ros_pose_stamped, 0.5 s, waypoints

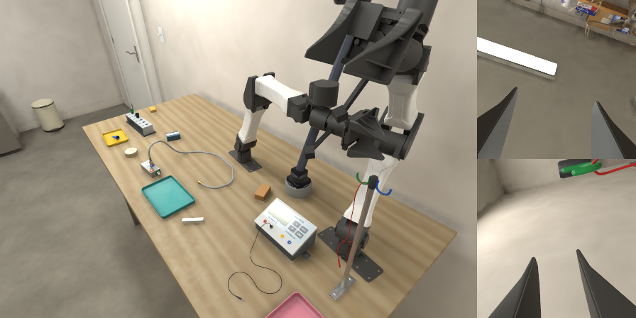R 94 328 397, -18 98 3, -1 2 -100, 40. L 257 307 600, 94 2 35, 0 100 -7, 75. Camera 578 599 716, -39 -73 -56, -86 51 -5
right_pose: {position: {x: 0.0939, y: 0.3280, z: 0.3973}, orientation: {x: -0.695, y: -0.062, z: 0.068, w: 0.713}}
right_gripper: {position: 0.0396}
left_pose: {position: {x: 0.2570, y: 0.3074, z: 0.6002}, orientation: {x: -0.029, y: 0.571, z: -0.023, w: 0.820}}
left_gripper: {position: 0.0750}

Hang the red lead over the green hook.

finished: true
